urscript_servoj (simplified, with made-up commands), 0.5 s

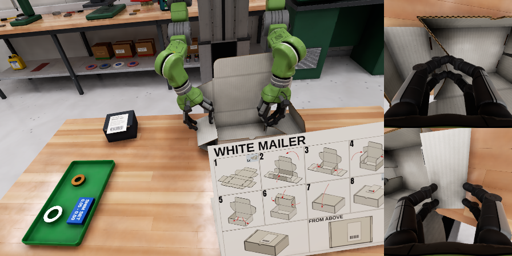R joints 3 -12 39 69 161 120 -134, 460 -127 83, -1 37 -93, 4 -93 -37, 49, tips 18 -27 147, 18 37 148, -18 38 147, -18 -28 147. L joints -7 -11 42 65 150 115 -119, 477 111 76, 3 -14 -99, 2 -99 14, 0, tips 18 5 146, 18 -3 145, -18 -7 147, -18 4 147. Torso joints 829. Base. Camera 1128 -104 601, -77 -8 -63, -2 99 -10
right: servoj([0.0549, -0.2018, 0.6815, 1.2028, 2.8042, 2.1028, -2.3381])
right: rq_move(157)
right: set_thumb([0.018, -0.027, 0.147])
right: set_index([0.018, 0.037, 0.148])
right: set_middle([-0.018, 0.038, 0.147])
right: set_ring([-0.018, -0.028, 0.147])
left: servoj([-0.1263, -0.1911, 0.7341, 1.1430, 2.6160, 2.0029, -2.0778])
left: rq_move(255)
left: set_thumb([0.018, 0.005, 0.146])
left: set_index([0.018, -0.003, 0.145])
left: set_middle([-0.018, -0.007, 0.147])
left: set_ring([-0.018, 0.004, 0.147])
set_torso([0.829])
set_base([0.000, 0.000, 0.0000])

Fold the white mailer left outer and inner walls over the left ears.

right: servoj([0.0817, -0.1896, 0.6689, 1.1862, 2.8414, 2.1065, -2.3602])
right: rq_move(201)
right: set_thumb([0.019, -0.027, 0.147])
right: set_index([0.018, 0.015, 0.144])
right: set_middle([-0.018, 0.014, 0.144])
left: servoj([-0.0934, -0.2082, 0.7469, 1.1482, 2.6004, 2.0243, -2.1041])
left: set_thumb([0.018, 0.002, 0.144])
left: set_index([0.018, 0.003, 0.143])
left: set_middle([-0.018, 0.002, 0.143])
left: set_ring([-0.018, -0.006, 0.142])
set_base([0.000, 0.000, 0.0001])
